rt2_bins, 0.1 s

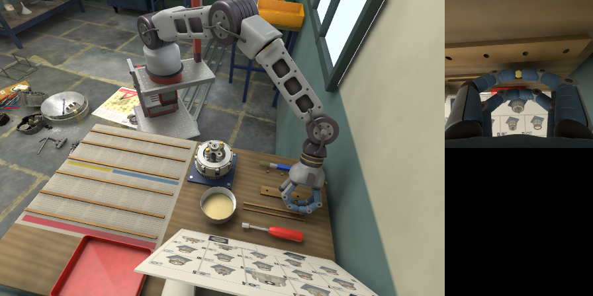R 1089 173 24, 42 -32 -85, 62 79 1, 7, tips 18 -12 130, 18 11 130, -18 7 130, -18 -6 130. Camera 1223 -175 626, -56 31 -77, 43 90 5

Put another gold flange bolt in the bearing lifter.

0 128 128 125 128 128 128 255 128 128 128 128 128 128 128 128 128 128 128 128
